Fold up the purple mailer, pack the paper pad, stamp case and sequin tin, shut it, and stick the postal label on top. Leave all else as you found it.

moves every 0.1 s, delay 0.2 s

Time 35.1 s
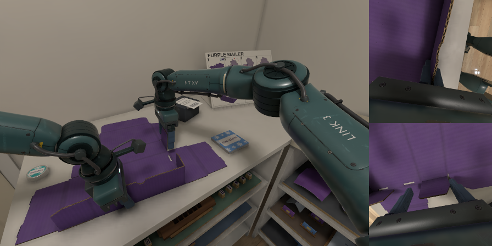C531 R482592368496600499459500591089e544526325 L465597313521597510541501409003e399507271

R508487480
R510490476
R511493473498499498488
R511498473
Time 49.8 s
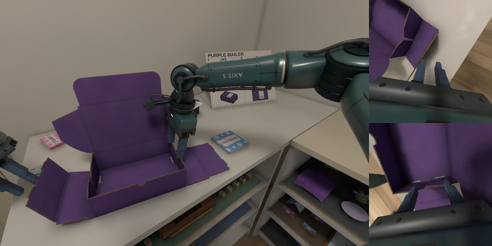C531 R492583346485599496459497591063e569518321 L414577311541590517434542437027e368530231

L532495512508508491500
L533500513508508495516
L533504514507507499500
L532509514505507502500e507493523
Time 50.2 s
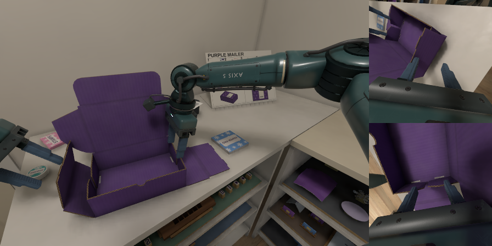C531 R492583346485599497459497591063e569518321 L427571315558578523438560450056e368532233

L529514513504507505500
L524518512503508508500
L517520510501508511500
L510518507499506513493
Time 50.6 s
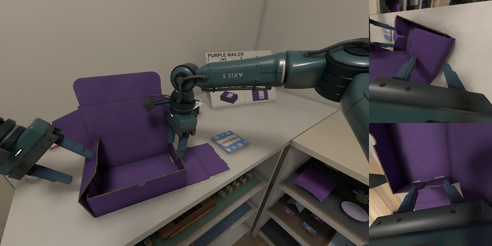C531 R492583346485599496459497591063e569518321 L440574320558577524432563462067e371529242

L503514503496503514500
L500511501494500516494
L499509502493499517500
L500509502493500517500e522480523
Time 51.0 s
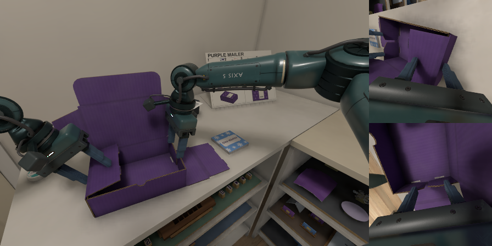C531 R492583346485599496459497591063e569518321 L445581323546587518419549468060e376526253

L500508503493500517500e525480524
L500508502493500517500
L500509502493500518500
L499512501493500517495
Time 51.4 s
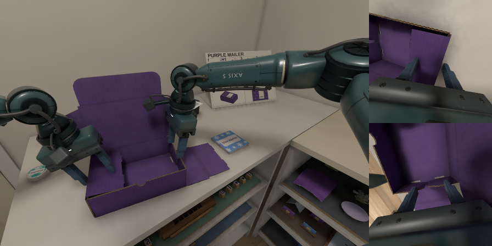C531 R492583346485599496459497591063e569518321 L445584323522597509410524464058e385518262

L497515500494500514500
L494516499495500510491
L494515498498500504500
L495514499500500498491
